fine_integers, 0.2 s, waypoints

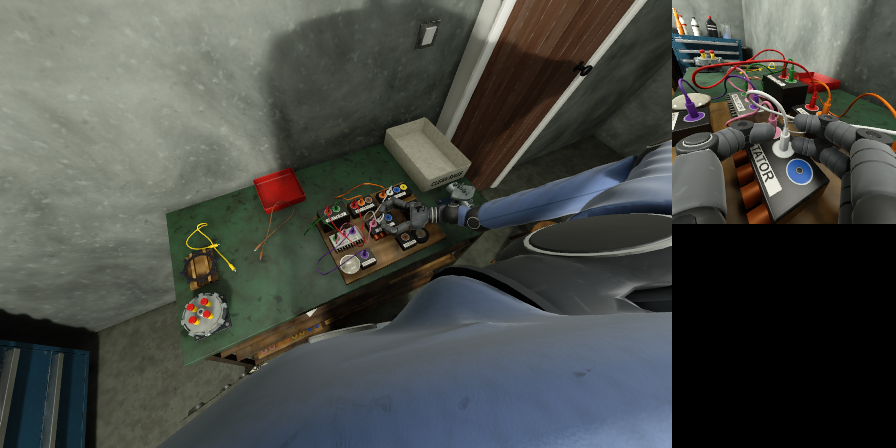R 556 -414 900, 48 84 -24, 87 -49 2, 20, tips 0 -22 159, 15 20 160, -15 20 160. Base. Head -24 58. Camera 117 -38 1744, 48 -21 -85, -40 -92 0
55561,-41443,90000,-17965,-10638,-14231,1975,0,-2193,15886,1517,2041,16009,-1517,2023,16002,0,0,0,-4114,10124

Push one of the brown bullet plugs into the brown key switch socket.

55166,-42146,91956,-17983,-10727,-14265,2163,0,-2227,15898,1517,2077,16018,-1517,2133,15999,-1,-1,1,-4117,10124
